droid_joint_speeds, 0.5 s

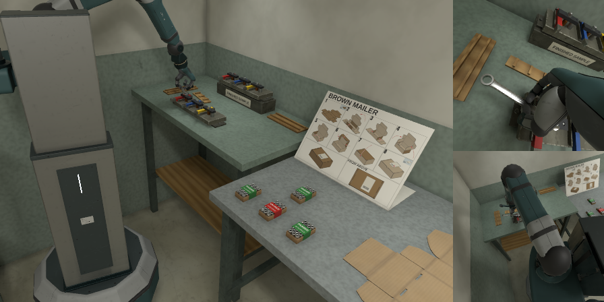R joints 69 62 87 12 31, 301 -538 915, 21 32 -92, -8 -94 -34, 2, tips 18 33 108, 19 55 108, 7 45 62. Torso joints 820. Base. Camera -1326 -35 1536, 79 -37 -50, -40 -91 4

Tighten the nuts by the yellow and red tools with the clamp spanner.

[0.02, 0.00, 0.00, -0.01, 0.17, 1.00, 0.000, 0.000, 0.000, 0.000, 0.000, 0.000, 0.000, 0.000, 0.000, 0.000, 0.000, 0.000, 0.000]
